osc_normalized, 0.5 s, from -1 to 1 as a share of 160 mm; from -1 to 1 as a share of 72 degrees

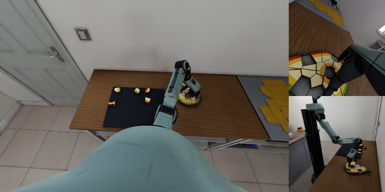R 630 -313 913, 0 0 -100, -45 -89 0, 70, tips 19 -6 148, 19 114 150, 8 53 90, -13 48 80. Base. Camera 100 4 1632, 55 4 -83, 7 -100 0

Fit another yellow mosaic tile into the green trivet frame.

[0.329, 0.757, -0.017, 0.002, 0.002, 0.084, 0.16, 0.001, 0.057, 0.000, 0.005, -0.104, -0.080, 0.000, 0.000, 0.000, 0.000, 0.000, 0.000, 0.000, 0.000, 0.000]
